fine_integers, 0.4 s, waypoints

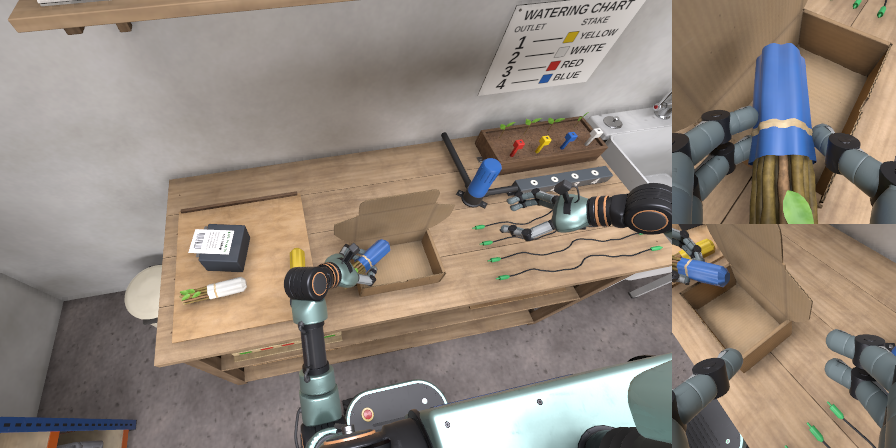R 462 -230 275, 48 57 -67, 77 -64 0, 59, tips 0 -39 145, 12 38 146, -12 38 146. L 480 102 124, 37 -67 -64, -88 -48 0, 36, tips 0 27 145, 12 -26 147, -12 -24 147. Base. Camera 139 252 922, 50 -10 -86, -20 -98 0
46174,-22985,27454,-23511,-10942,-10462,5925,0,-3872,14543,1151,3763,14637,-1152,3763,14637,47961,10232,12353,21619,-12815,10099,3553,0,2742,14498,1152,-2601,14655,-1152,-2442,14654,0,0,0

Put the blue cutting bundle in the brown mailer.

46246,-23016,27415,-23501,-10949,-10464,5965,0,-3902,14546,1151,3797,14641,-1151,3797,14641,50294,590,10319,17036,-16987,7918,2098,0,1398,14099,1152,-1150,14261,-1151,-1576,14443,3,-8,5
